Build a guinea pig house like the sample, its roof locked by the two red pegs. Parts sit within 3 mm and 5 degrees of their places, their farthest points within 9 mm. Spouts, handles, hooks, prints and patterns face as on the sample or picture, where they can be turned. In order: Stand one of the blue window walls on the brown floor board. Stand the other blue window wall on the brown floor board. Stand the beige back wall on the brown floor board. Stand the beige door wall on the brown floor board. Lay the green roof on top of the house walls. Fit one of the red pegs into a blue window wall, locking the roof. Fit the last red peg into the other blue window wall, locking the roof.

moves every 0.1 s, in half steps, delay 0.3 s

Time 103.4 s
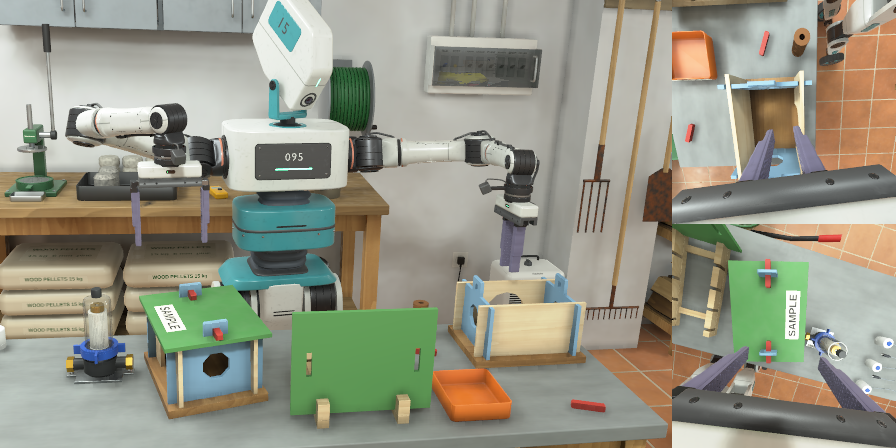C517 R417623622500600500404500471128e359569668 L615648671500600500470500596036e605587746

L468468413499478498500
L468466413499478498500
L469466419499478498500
L472470429499480498500
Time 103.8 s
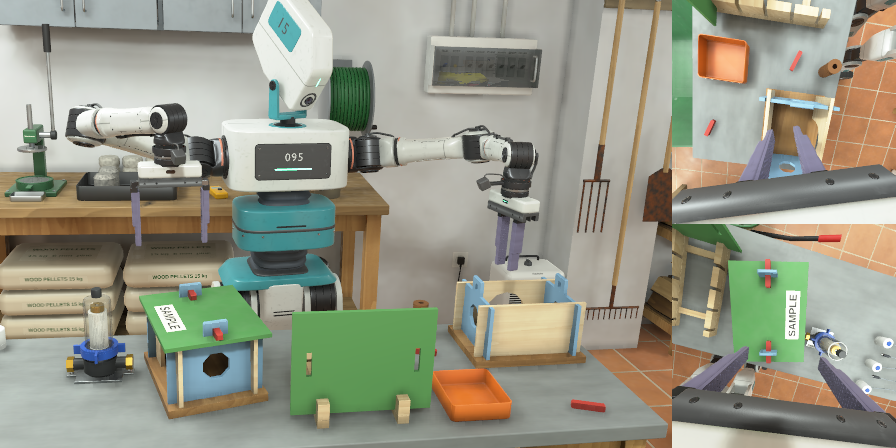C517 R417623622500600500404500471128e359569668 L608641655499600500456500590036e600581727

L478478444500484500500
L486484458500490500500
L493490474497494499500
L497496490
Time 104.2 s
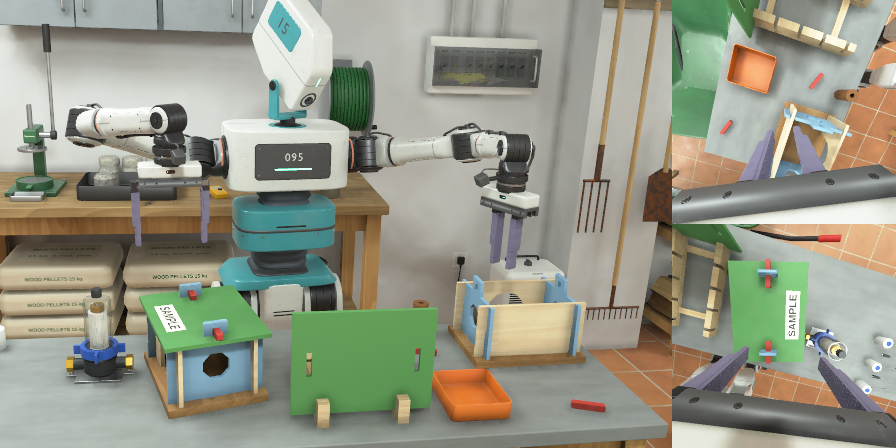C517 R417623622500600500404500471128e359569668 L602634636500600500442500581036e589577708

hold
L502500499500500500500
hold
hold
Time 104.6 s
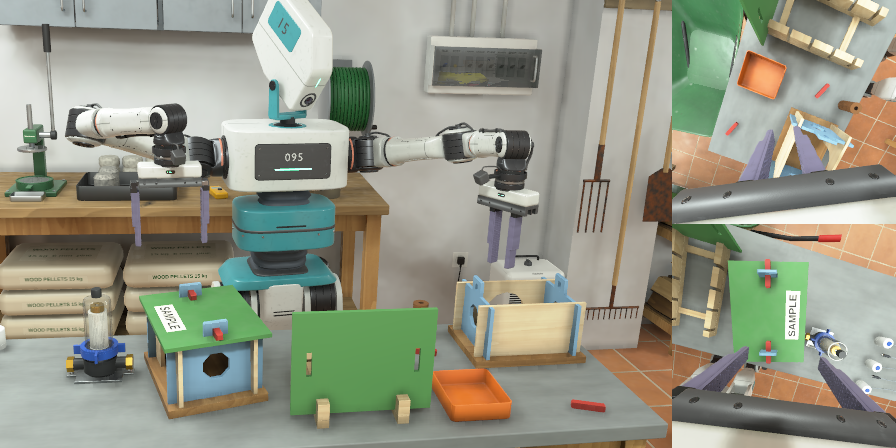C517 R417623622500600500404500471128e359569668 L599631629500600500436500577036e584577701

hold
B500500496
B501500485
B502500470
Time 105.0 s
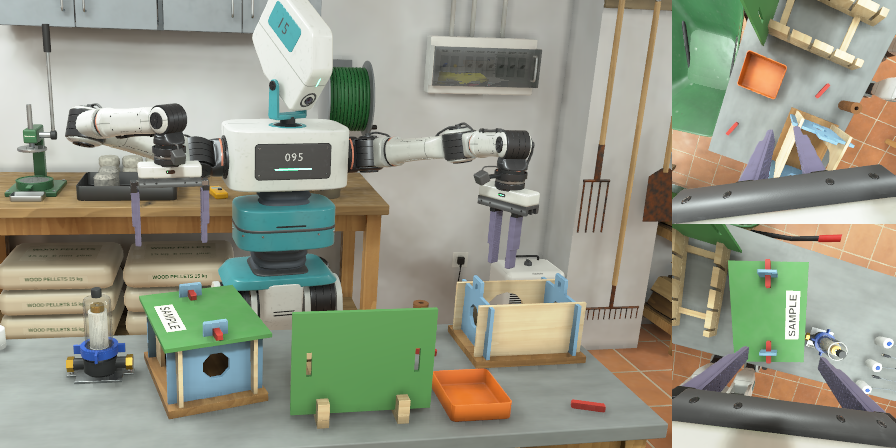C517 R417623622500600500404500471128e359569668 L599631628500600500436500577036e583577701

R497500499 L496498497 B502500456
B503500445
R496500502 L496500500 B503500436
L497500499 B503500430
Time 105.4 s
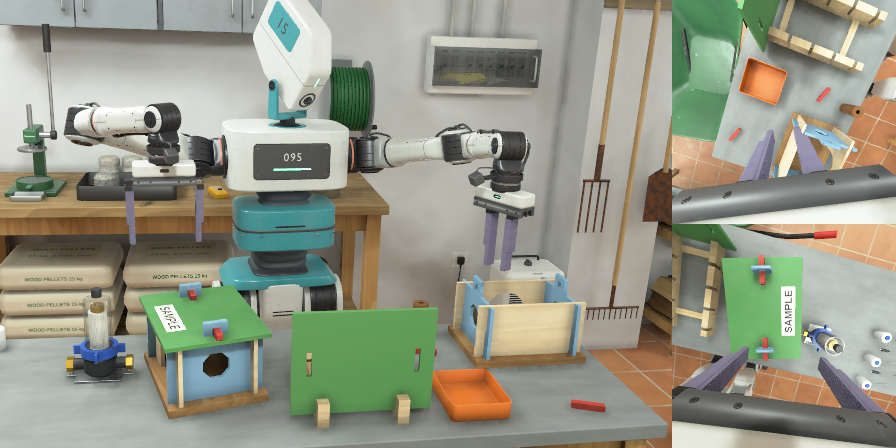C517 R414623624500600500403500474128e356569672 L596631625500600500438500579036e582577696

B504500427
B504499428
B504499432
B503500440
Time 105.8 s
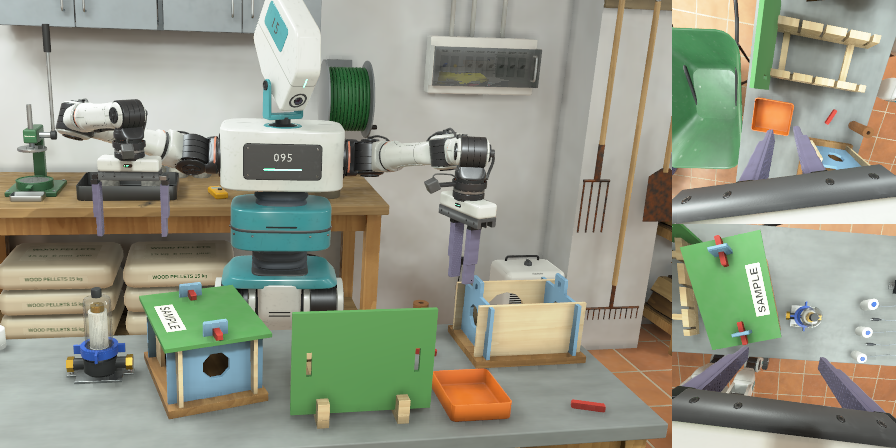C517 R390623636500600500400500494128e344569694 L568631600500600500455500590036e570577674

B502500450
B502500462
R502500499 L503500501 B501500475
hold
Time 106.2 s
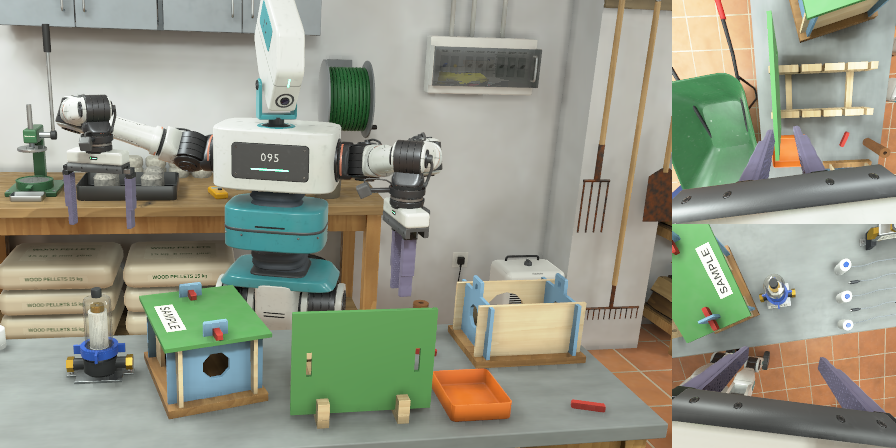C517 R369623652500600500401500514128e336569718 L535631580500600500475500597036e553577652

R504500498 L504500500
L504500500
hold
hold
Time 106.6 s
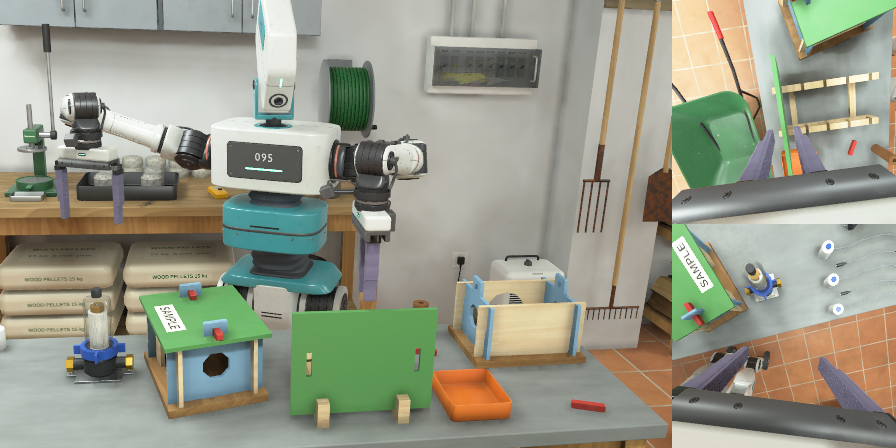C517 R361623660500600500403500523128e334569729 L522631575500600500483500599036e545577645

hold
hold
L496518497
L492536498
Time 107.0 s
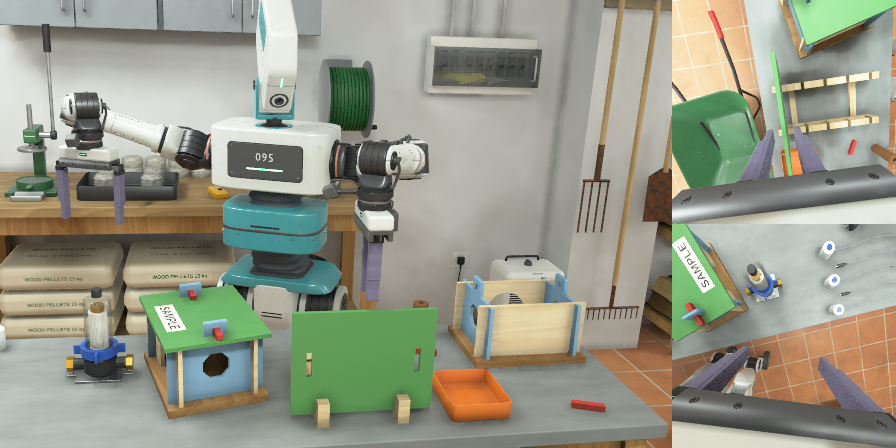C517 R362623659500600500403500522128e334569728 L523631575500600500482500598036e546577646

L494548497500502500500
L497548499
L500540500
L500530500
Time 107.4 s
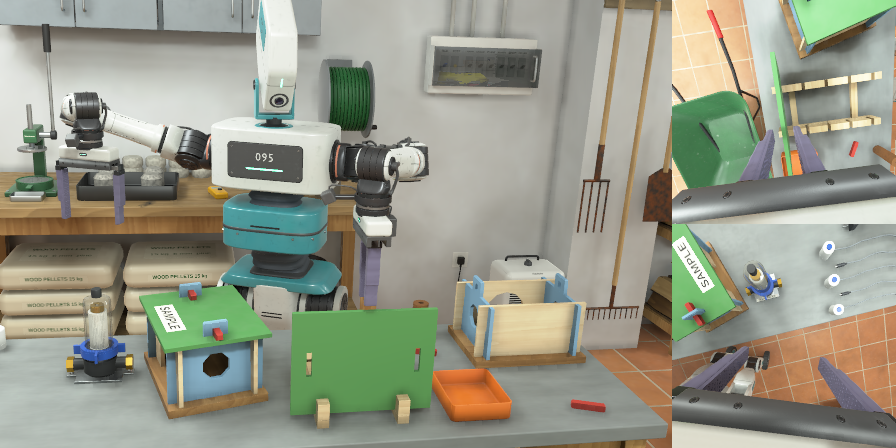C517 R362623660500600500403500522128e334569728 L522633575500600500483500598036e546578645

L499516498
hold
hold
L500500500500500500464
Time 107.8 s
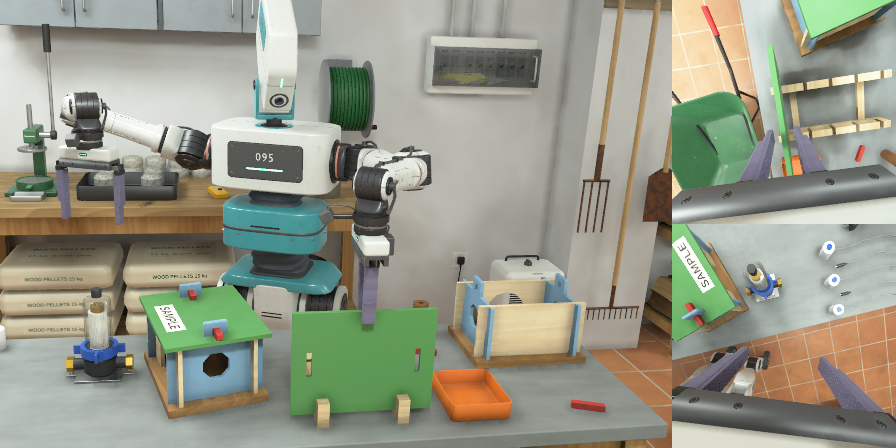C517 R362623659500600500403500522128e334569728 L522643575500600500483500599036e548583645

hold
hold
hold
hold
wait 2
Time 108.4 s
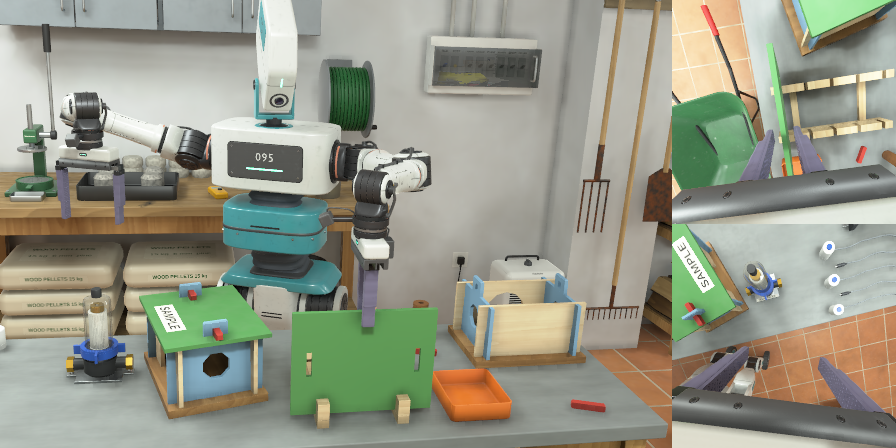C517 R362623659500600500403500522128e334569728 L522644575500600500483500599028e548583645

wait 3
L500478500
L500454500
L498426501
L497410504500498500500
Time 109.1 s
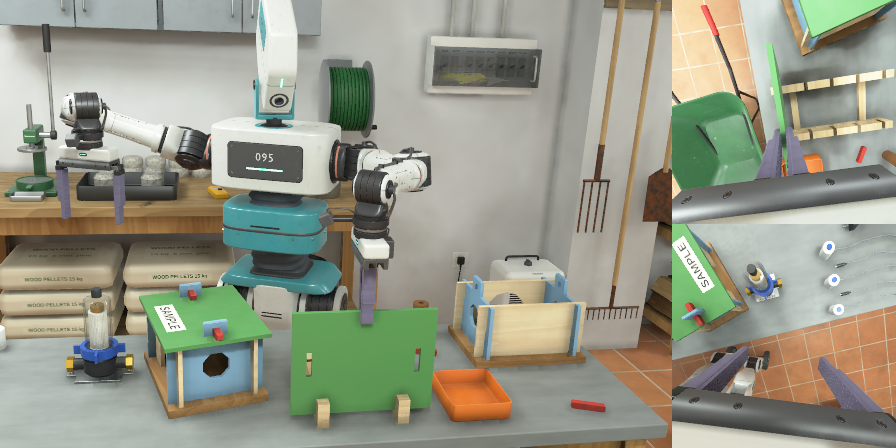C517 R362623659500600500403500522128e334569728 L522644575500600500483500599009e548583645

L492400514503490501500e467448502
L484404525505484502500
L478422535508478502500
L475446541511474503500
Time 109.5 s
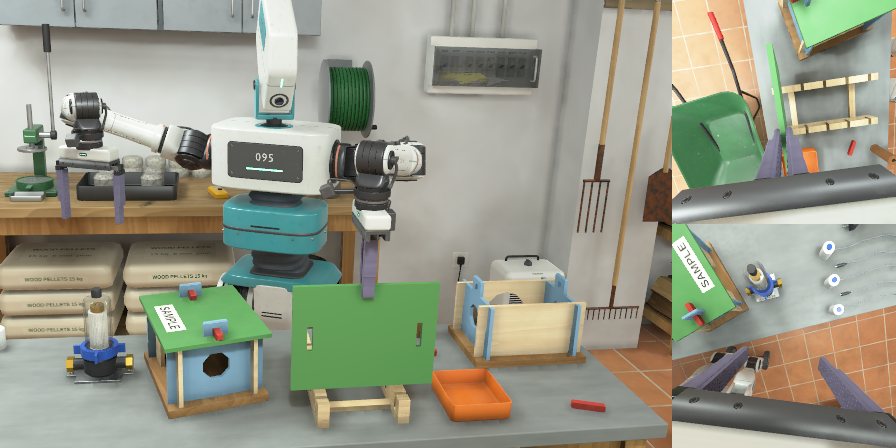C517 R362623659500600500403500522128e334569728 L521628575500600501482499598009e544577645

L470460541514470504500
L464464543513468507500
L449460549514464508500
L440456553516458509500e503480510
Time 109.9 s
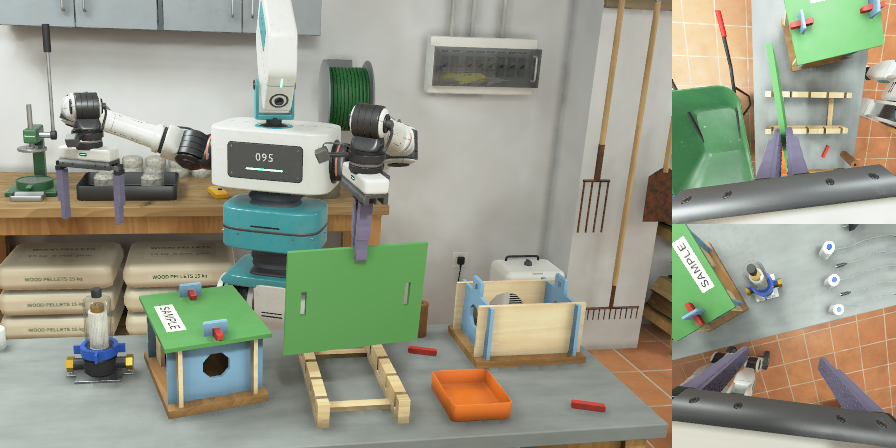C517 R362623659500600500403500522128e334569728 L516613583497600508465492593009e539569646

L429456553517454511500e501476511
L421458548517450514500e508484510
L414466538516450516500e508494507
L411472529515450519500
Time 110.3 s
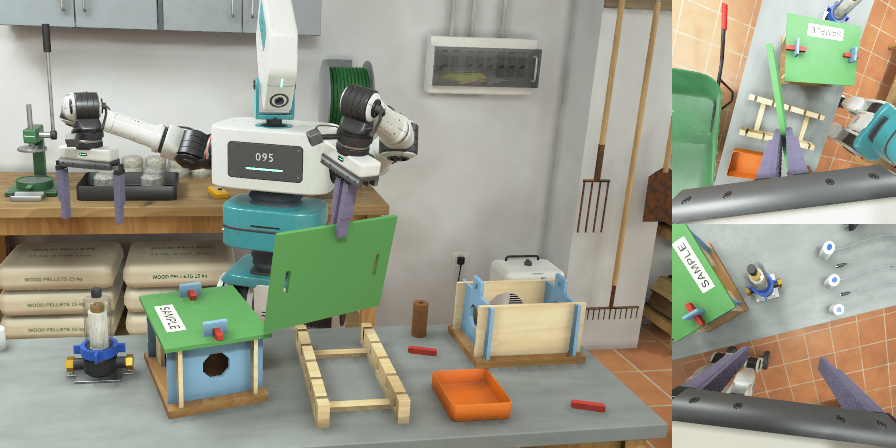C517 R362623659500600500403500522128e334569728 L505604593487598516440479577009e539566648

L411480517513450520500
L411488508510450522500
L411498496508450523500
L415504487508450523500e522512502
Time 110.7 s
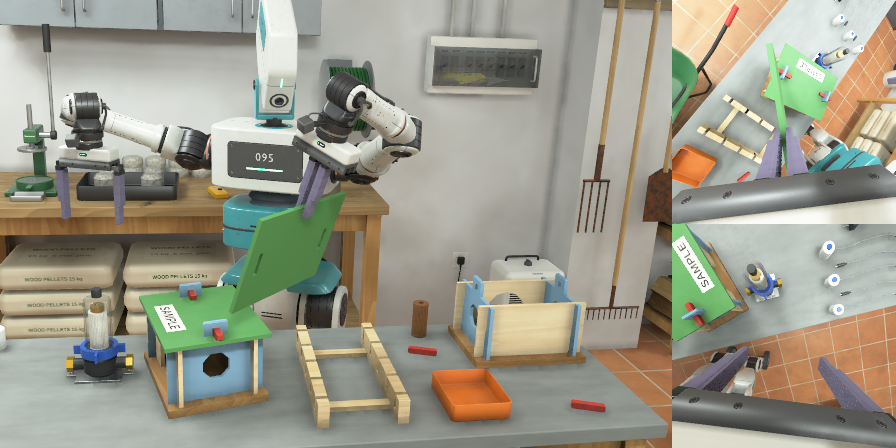C517 R362623659500600500403500522128e334569728 L486597601468593518420463547009e541564649

L418510476506452524500e520512503
L423516467502450524500
L432522460499450523500
L441524455498452522500
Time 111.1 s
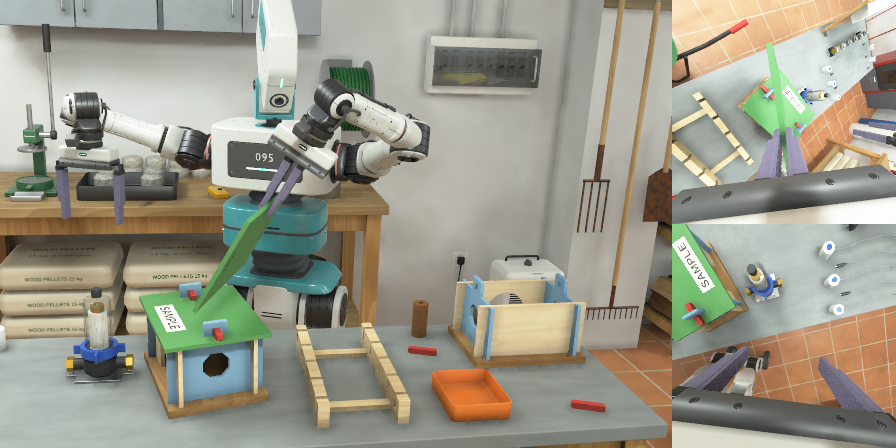C517 R362623659500600500403500522128e334569728 L468598600449586508415449513009e546566649

L454522454497460520500
L468518458496466518500
L480514468496474514500
L486508478498484508500e501496502
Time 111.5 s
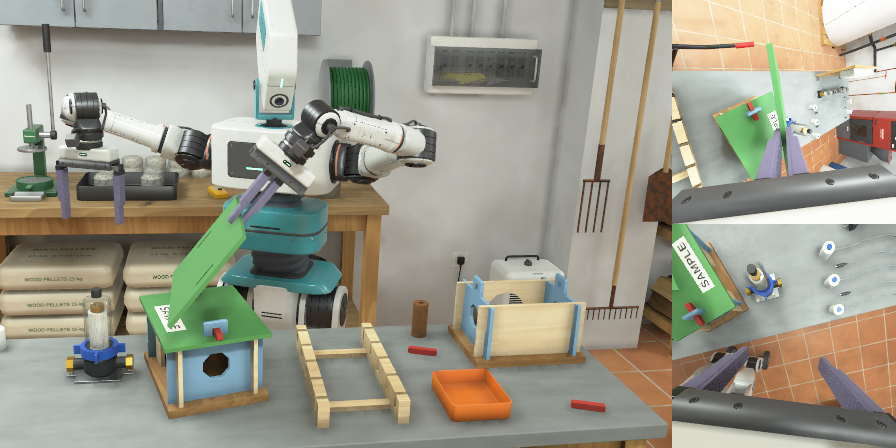C517 R362623659500600500403500522128e334569728 L453603591438577486425436484009e550570649

L493502488498494505500
hold
hold
hold
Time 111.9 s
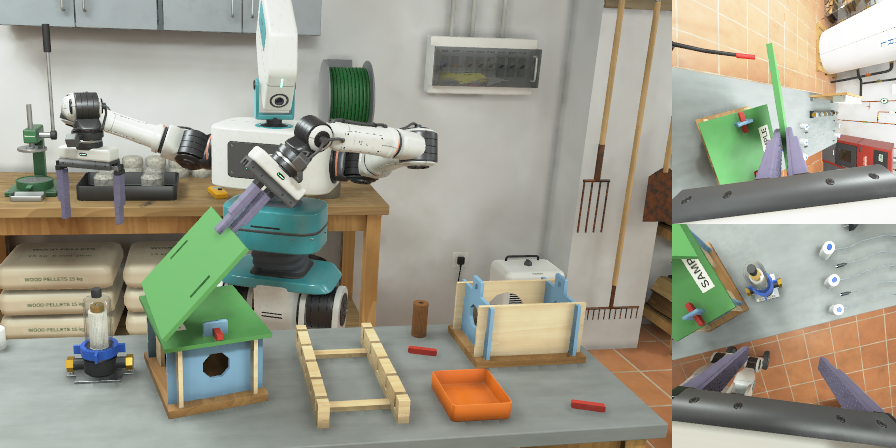C517 R362623659500600500403500522128e334569728 L449606585435572474433430473009e551571649

hold
L498496501499500503500
B500500504
B500500511
B499500519
B499500526
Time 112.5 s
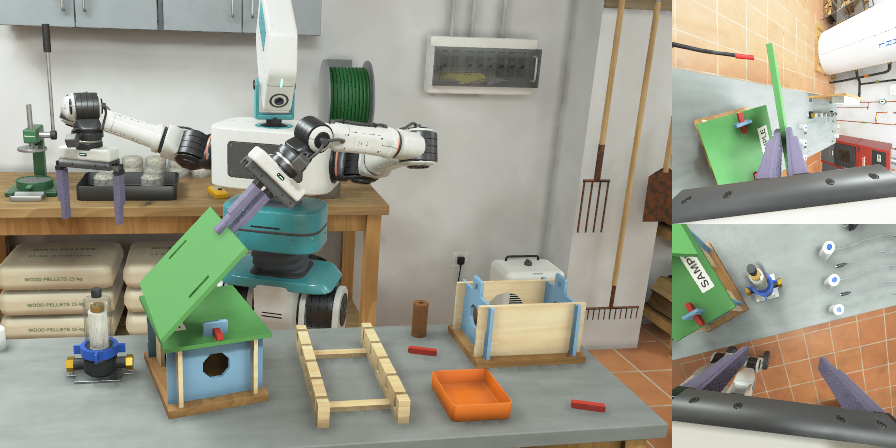C517 R362623659500600500403500522128e334569728 L449606585435571474434430473009e551571649

L504498500 B499500533
R502500499 L504498500499498503500 B498500541
B498500548
B498500553
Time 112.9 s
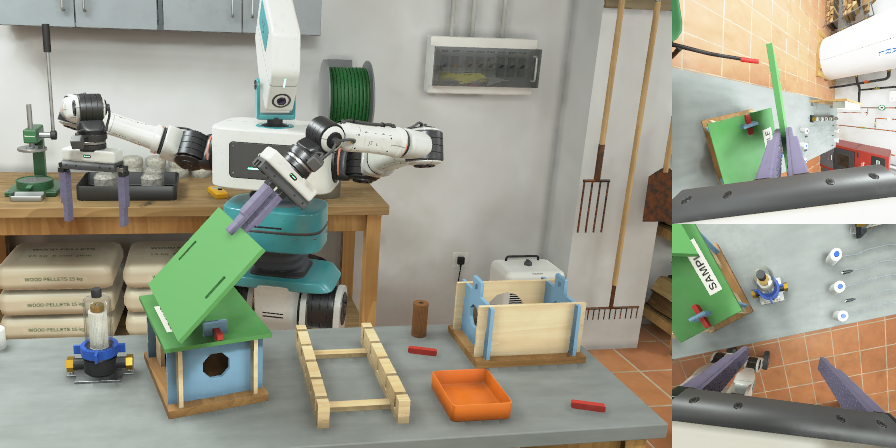C517 R367623654500600500401500517128e335569721 L457605584436571470436430470009e556571654

B498500559
B497500564
R502498499 B497500569
B497500573
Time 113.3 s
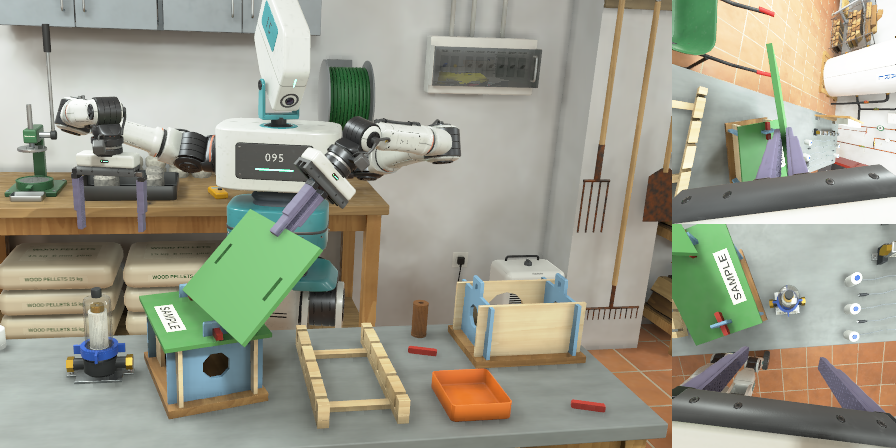C517 R380623642500600500400500503128e340569704 L480606585441571461441429461009e568571668

L503498501 B497499577
B497499579
B497500581
R501500502 B497500583
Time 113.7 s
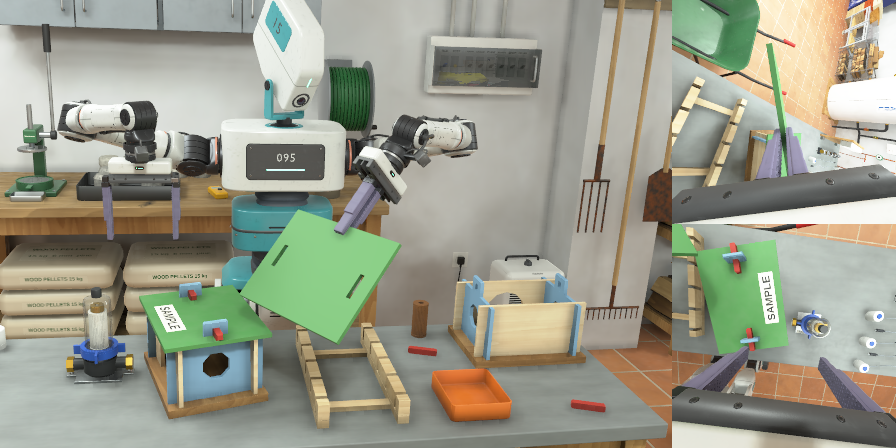C517 R404623627500600500402500483128e351568679 L513606593450571450450429450009e581571692

B497500584
B497500583
L498496501 B497500582
B497500581
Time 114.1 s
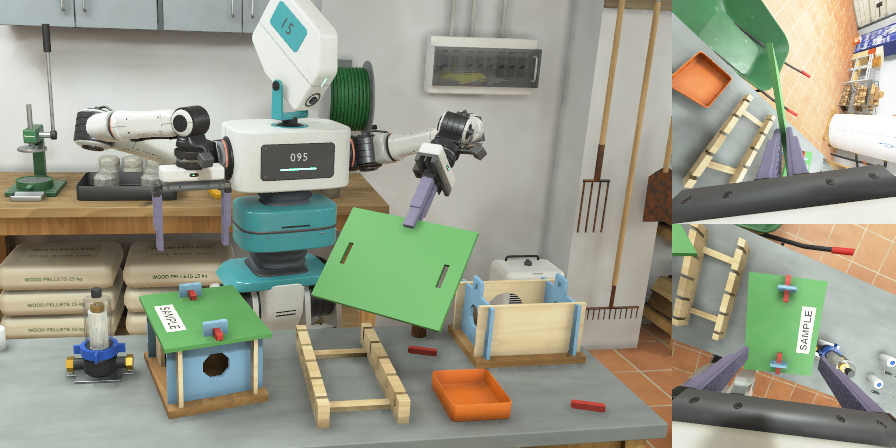C517 R434623616500600500409500459128e370568654 L549606610464571439464429439009e591571723

B497500579
B497499575
B497499572
R497500499 B497500568
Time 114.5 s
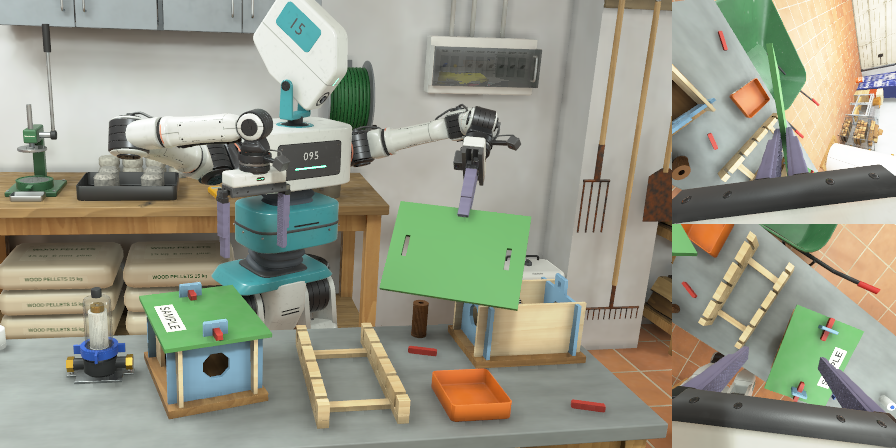C517 R467623614500600500422500438128e396568634 L579606636480571432481429432009e592571756

B497500563
L500498500 B498500557
B498500551
L498498496 B498500545
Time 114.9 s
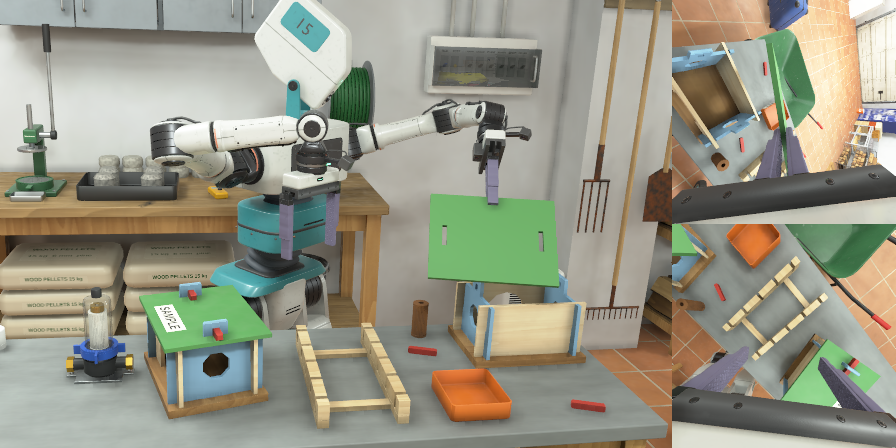C517 R495623618500600500437500422128e422568622 L600605664496571430496429429009e586571784

B499500538
R497500499 B499500531
L499498498 B499500524
R497500499 B499500517
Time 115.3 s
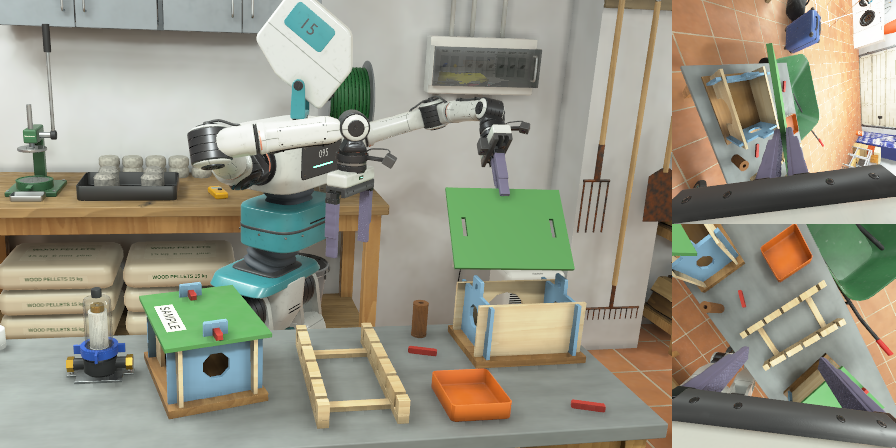C517 R513623624500600500449500414128e441568618 L610606685506571430506429429009e578571803

L496496497 B500500509
hold
R499500498
hold
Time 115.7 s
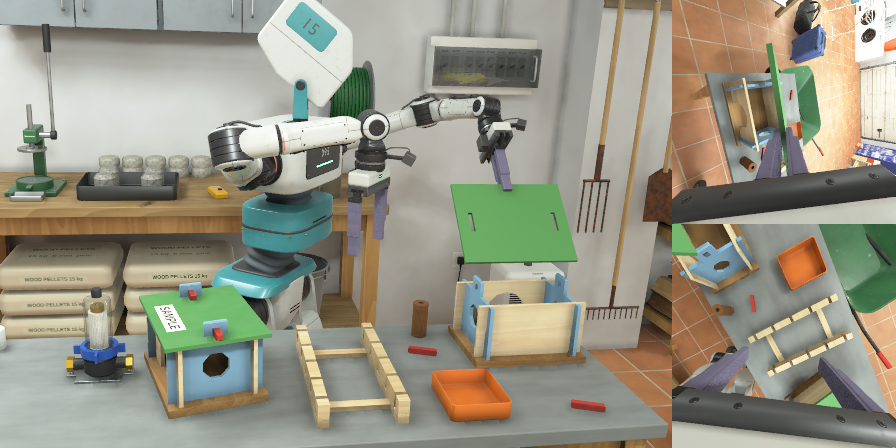C517 R524623629500600500458500409128e451569616 L615606699512571430513429430009e573571812

hold
hold
hold
L500510496490500499500
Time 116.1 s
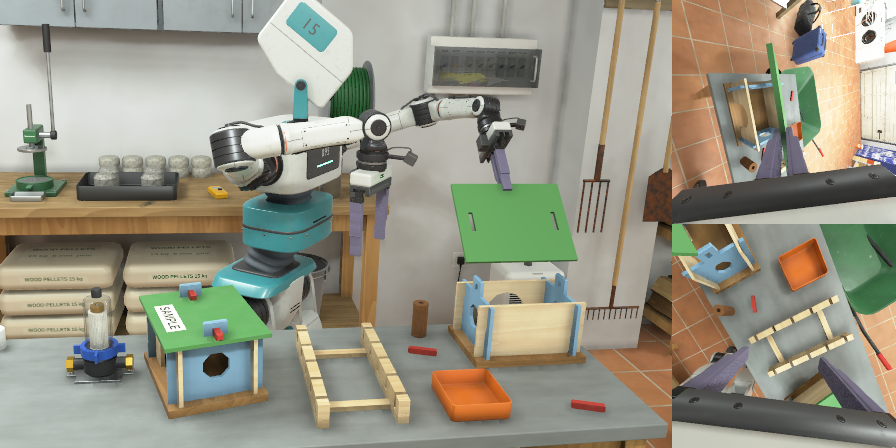C517 R524623629500600500458500409128e451569616 L615606699513571431513429430009e573571812

L501524490480500497500
L503540485472500495500
L505548479467500493500
L503556476460502494500
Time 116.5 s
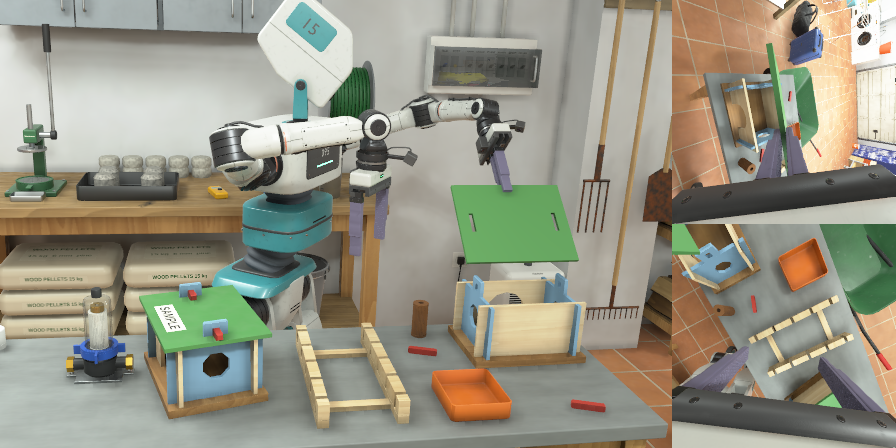C517 R524623629500600500458500409128e451569616 L615607698513568428513426433009e573572813

L503558476458502494500
L503558476458500494500
L503554476457500492500e491620505
L505550479461500492500e480638493
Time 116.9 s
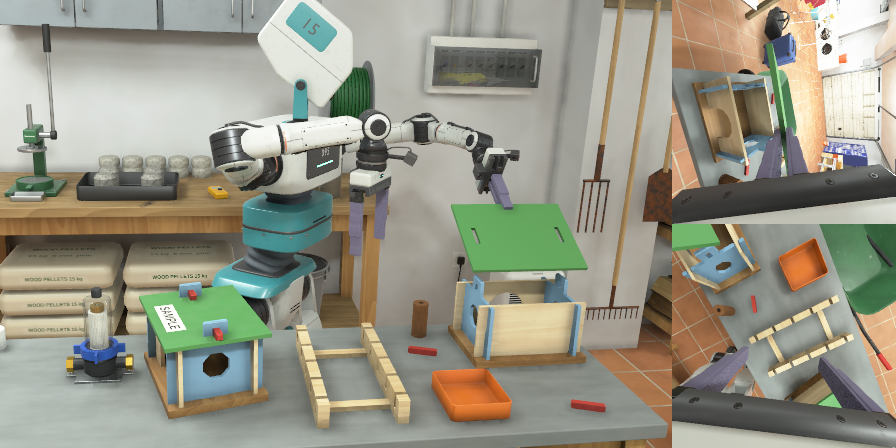C517 R524623629500600500458500409128e451569616 L616619694515546412508411455009e575586821

L506548483467498493500e466650480
L504548486469498494500e451648470
L503554489472498495500e440636458
L503554494479498495500e445604457
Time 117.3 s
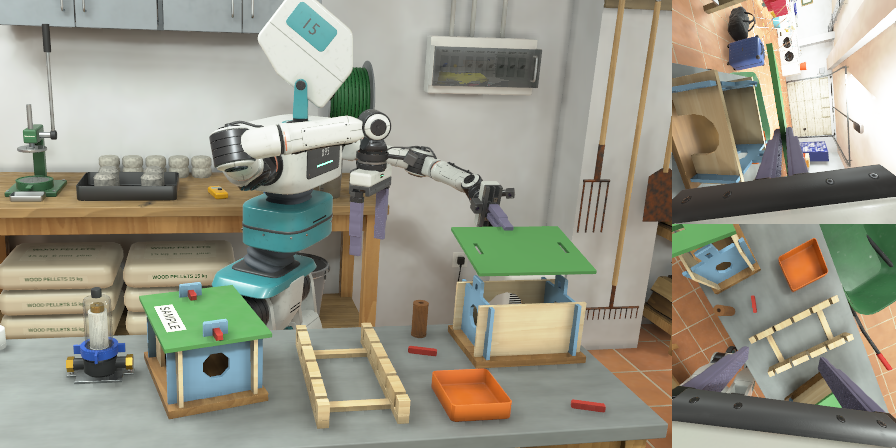C517 R524623629500600500458500409128e451569616 L617631689517517403503401483009e572612822

L503544496e464562472
L500526500e483528486
L498508501e493510495
Le495506496
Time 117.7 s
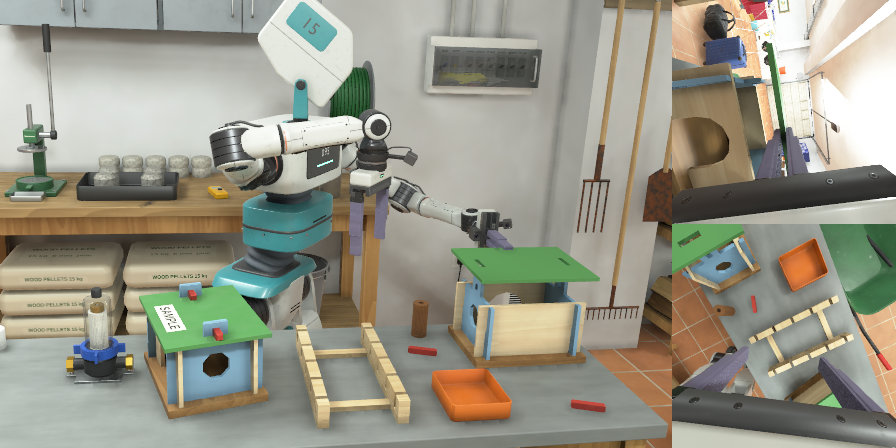C517 R524623629500600500458500409128e451569616 L618643687518500402501400500009e561640814

L499496498
hold
L499500498
L498508501495500498500
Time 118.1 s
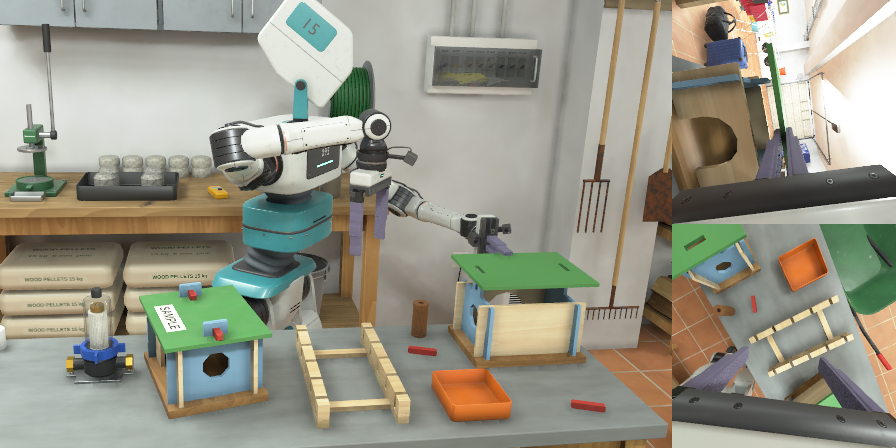C517 R524623630500600500458500409128e451569616 L618646687518501402500400499009e559643813

L498516501
L499518498496500500500
L499514498
L499514498
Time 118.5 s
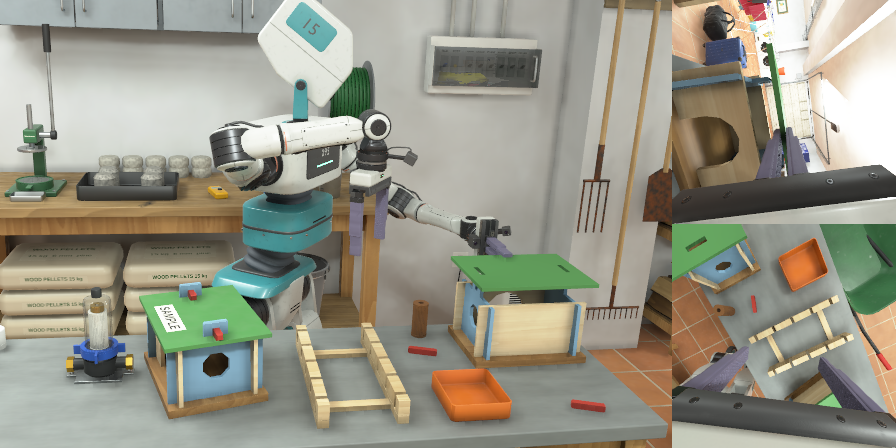C517 R524623629500600500458500409128e451569616 L618648687518500402500400500009e559645812

L500514500
L500524500
L502530499
L502520499
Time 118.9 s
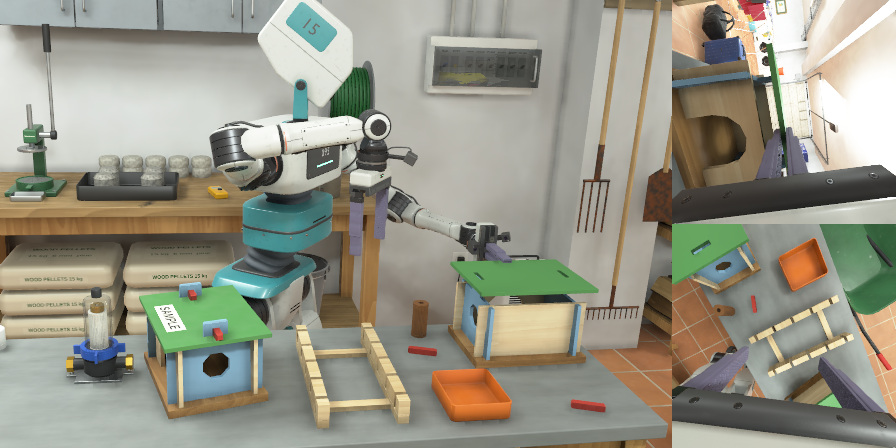C517 R524623629500600500458500409128e451569616 L618651687518499402500400501009e556647810

L504522498
L502520499
L502516499
L502506499
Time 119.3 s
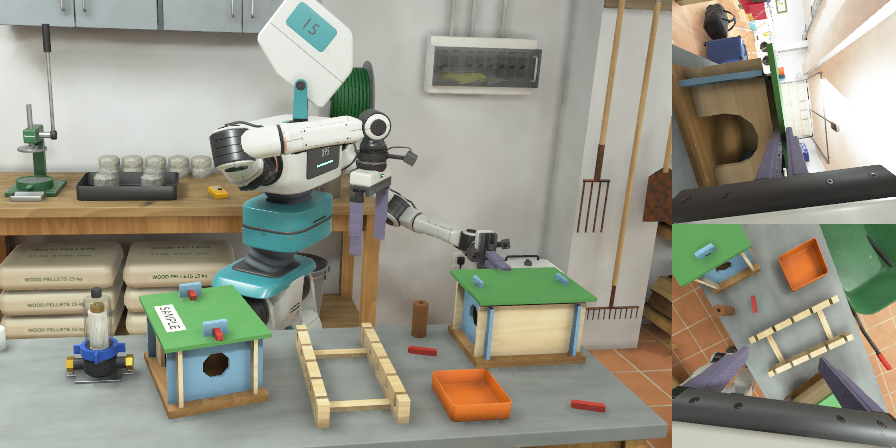C517 R524623630500600500458500409128e451569616 L618656687518499402500400501009e554650808

hold
hold
R500522496500502500460 L502498499497500499527
R501546490500502500460 L501498502500500500500
R501572486500504500460 L497498520
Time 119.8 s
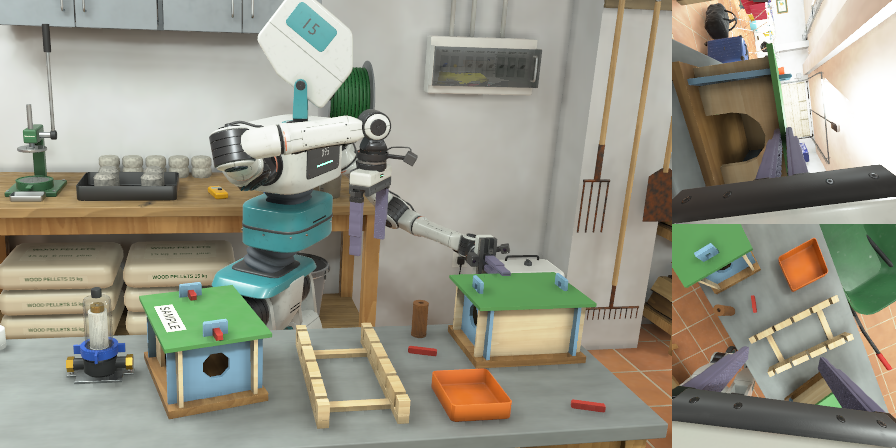C517 R524623630500600500458500409128e451569616 L618660687518499402500400501009e553651806

R502590483500506500500 L494498540
R502600483500508500460e498530492 L490494553505500502500
R502602483499508498460e499526494 L490486551515502503500
R501598481499506498460 L491480533528502505500
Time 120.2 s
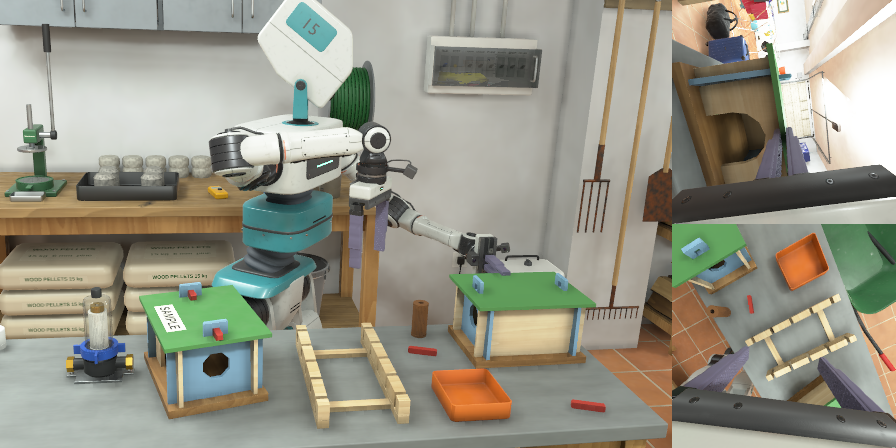C517 R525632628500600500456500410116e451572615 L618659688517500402500400500009e553651808

R501590481500506500500 L493478513538502507500
R502580483 L497470504541502507500
R502570487499504498500 L499472507541500507500
R500564488499504498500 L500472509541500507500
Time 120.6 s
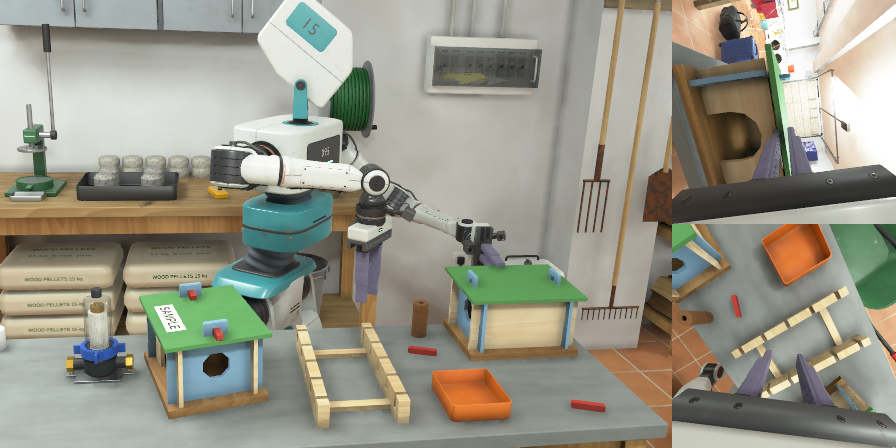C517 R525652624500600500452500412045e451579614 L616657697517508402502400492015e557643821

R500554488499504498500e503526496 L498468517546500509500
R501544490 L497462527551500510500
R500528496500502500500 L492456552550500507500
L485466584545500507500
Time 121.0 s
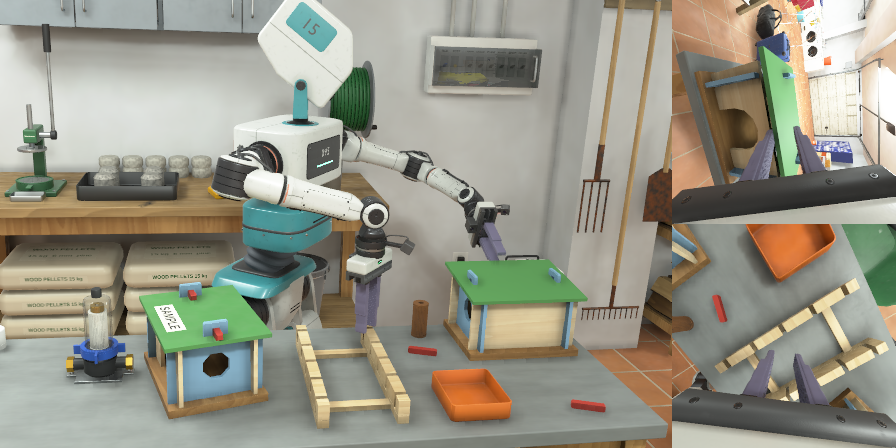C517 R525670621500600500449500414036e453584613 L615651698515541410507409460036e571614825

R501500502 L480470605539500508500
L477472608533500507500e482458542
L477474607531500506500e478464544
L475476608531502506500e478470539
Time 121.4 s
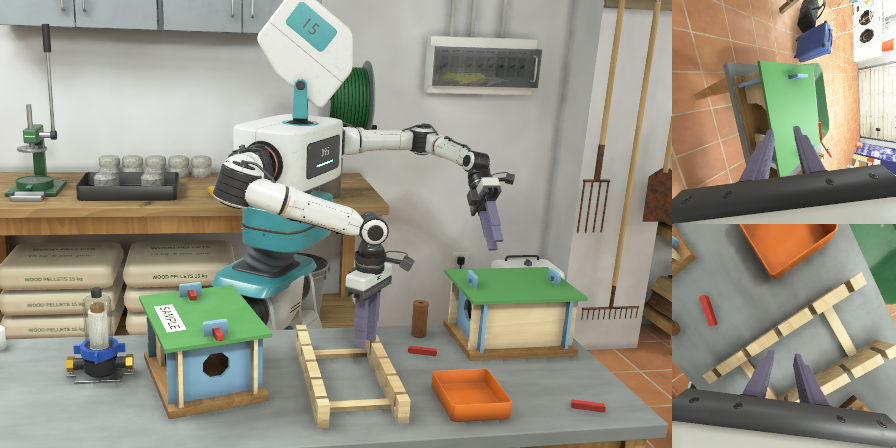C517 R525677619500600500447500415036e454587612 L614644707513568428511427433036e574593825

L476474609531502506500e478472535
L476472609531502506500e479478532
R500500500 L474474610532502508500e478478530
L475474608530502509500
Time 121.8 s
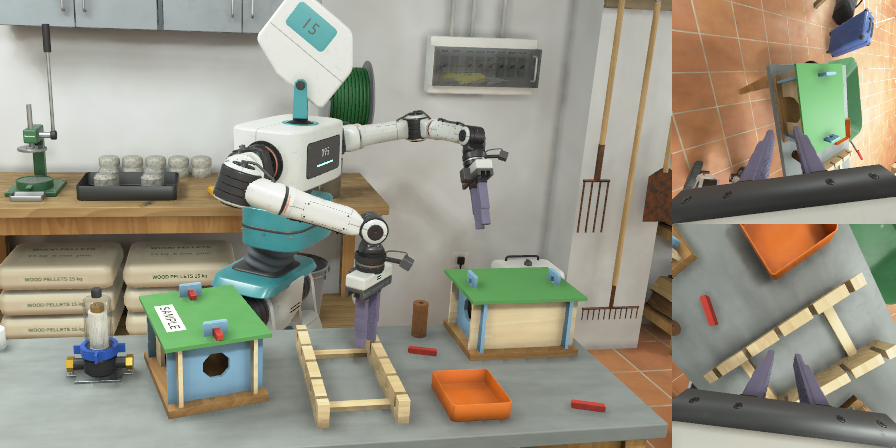C517 R525677619500600500447500415036e454587612 L609638733510586450515449415036e569585834

L476472609531502506500
L476472609531502506500
L477472604529500507500
L479474594526500506500
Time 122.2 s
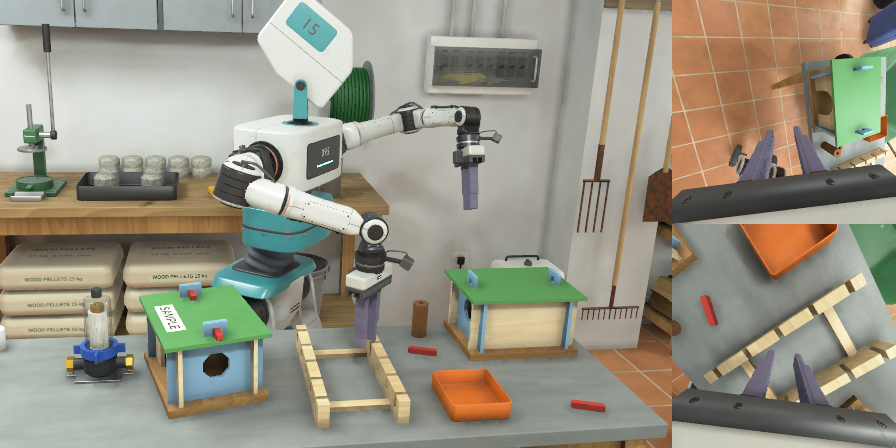C517 R525677619500600500447500415036e454587612 L604632754506595468516467407036e564581842

L482480576522502506500
L486486553516502505500
L493492529511502503500
hold
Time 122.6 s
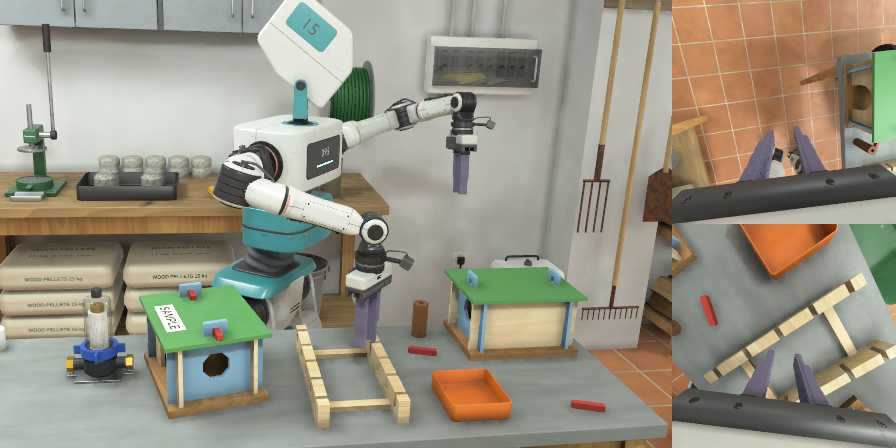C517 R525677619500600500447500415036e454587612 L599626780502600491518491402036e559579847

hold
hold
hold
L500500500 B500500506
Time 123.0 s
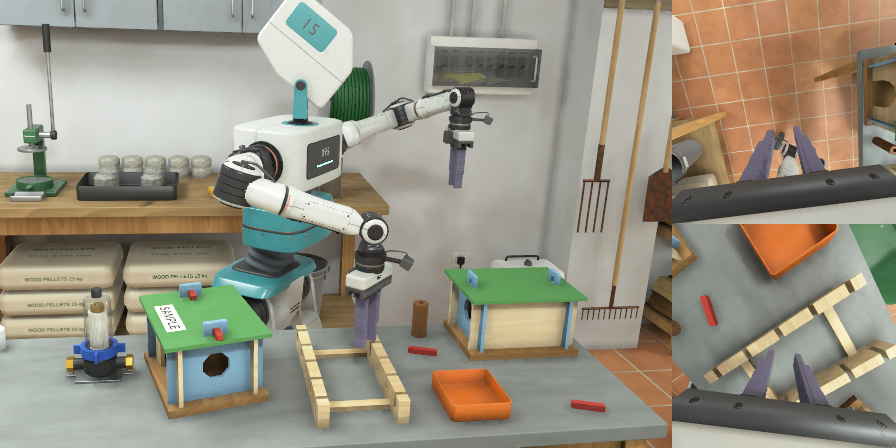C517 R525677619500600500447500415036e454587612 L597623788500600499517499402036e558579848

B500500519
R503500501 L499500503 B500500536
B500500551
B500500561
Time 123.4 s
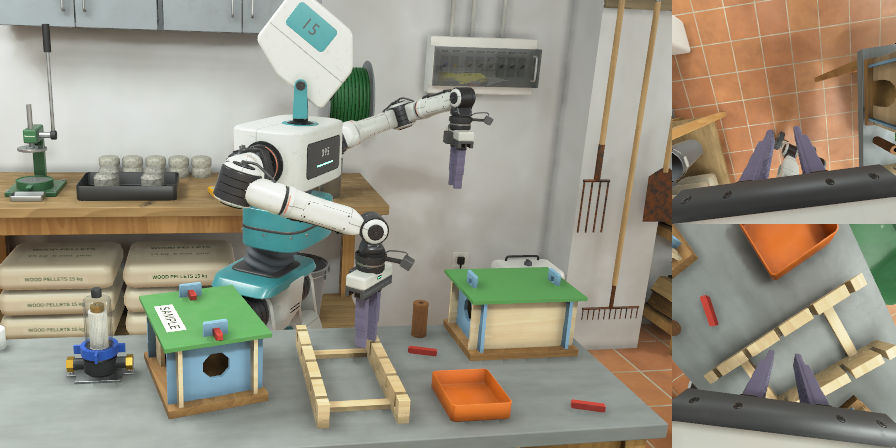C517 R526677619500600500447500415036e455587612 L597624788500600500517500402036e558579849

R501500502 L499500503 B500500566
B500500566
B500500560
B500500550
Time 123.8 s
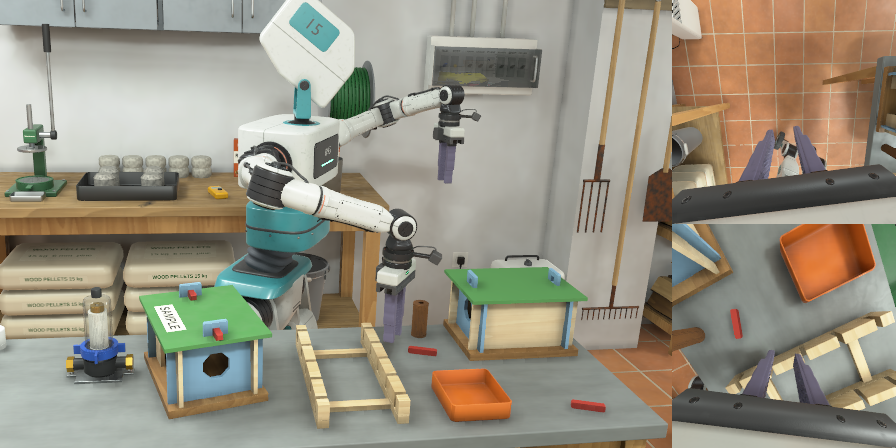C517 R541677628500600500458500409036e475587613 L592624804500600499529500404036e543579861

R499500498 L501500497 B500500537
L501500497500500500500 B500500520
R499500498 L501500497
R498500496 L501500497
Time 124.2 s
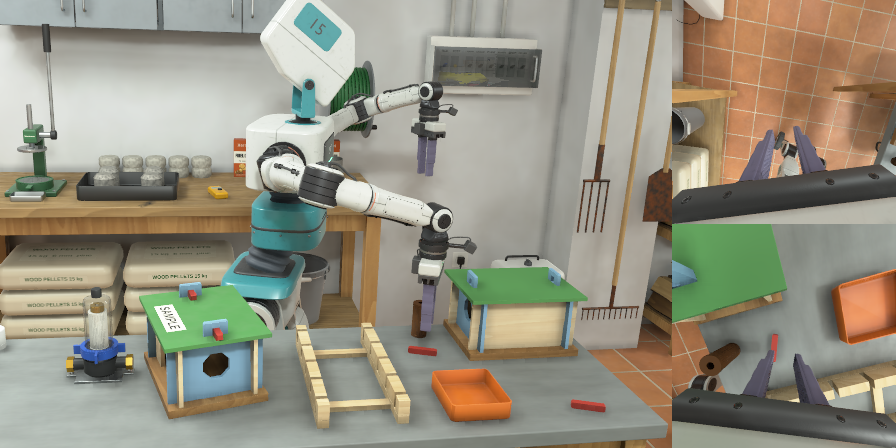C517 R565677647500600500478499403036e500587617 L578624829500600499548499412036e521579874

L501500497
hold
hold
R500518500
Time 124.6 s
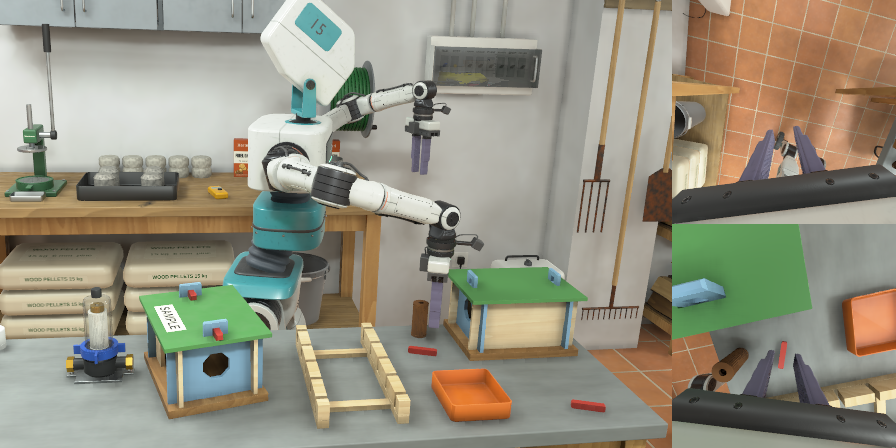C517 R568677650500600500481500402036e504587618 L575624833500600499551499414036e517579876

R500536500
R501550502
R504556503
R503550501
